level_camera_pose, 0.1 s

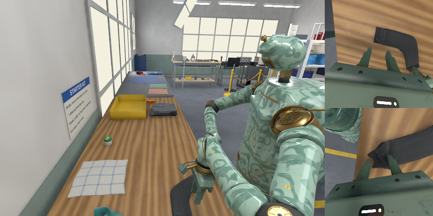R 257 694 792, -11 99 -9, -81 -14 -57, 48. L 139 540 495, -13 99 -1, -8 0 100, 40. Base. Camera 1518, 1 36 93, 100 -2 0
R564674448489599491419486443048 L535635374487599499492500600040 B500500500

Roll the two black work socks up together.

R564674448488599491419486443048 L535634374487599499492500600040
